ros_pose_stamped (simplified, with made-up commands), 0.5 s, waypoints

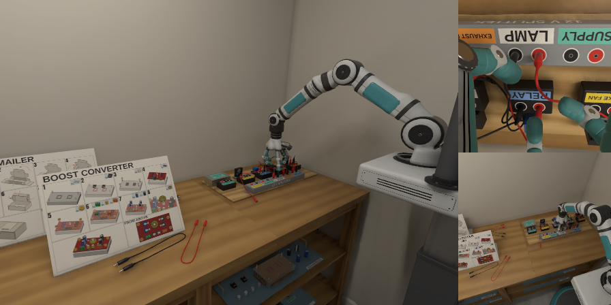R 689 39 129, 1 -8 -100, 82 57 -4, 52, tips 0 -33 134, 113 -37 129, 19 26 133, -22 30 133, -112 -36 130. Base. Camera -198 1065 570, 75 -59 -28, -61 -79 4
pose: {position: {x: 0.6886, y: 0.0392, z: 0.1293}, orientation: {x: 0.464, y: 0.885, z: -0.033, w: 0.024}}
gripper: {position: 0.0520}
thumb: {thumb_x: 0.0000, thumb_y: -0.0325, thumb_z: 0.1337}
index: {index_x: 0.1127, index_y: -0.0369, index_z: 0.1290}
middle: {middle_x: 0.0190, middle_y: 0.0261, middle_z: 0.1334}
ring: {ring_x: -0.0220, ring_y: 0.0300, ring_z: 0.1332}
little: {little_x: -0.1117, little_y: -0.0364, little_z: 0.1302}
base: {forward: 0.0000, left: 0.0000, turn_left: 0.000}

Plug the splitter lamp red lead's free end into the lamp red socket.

pose: {position: {x: 0.6853, y: 0.0466, z: 0.1302}, orientation: {x: 0.476, y: 0.879, z: -0.030, w: 0.021}}
gripper: {position: 0.0480}
thumb: {thumb_x: 0.0000, thumb_y: -0.0308, thumb_z: 0.1328}
index: {index_x: 0.1129, index_y: -0.0371, index_z: 0.1287}
middle: {middle_x: 0.0183, middle_y: 0.0255, middle_z: 0.1325}
ring: {ring_x: -0.0188, ring_y: 0.0252, ring_z: 0.1330}
little: {little_x: -0.1132, little_y: -0.0370, little_z: 0.1292}
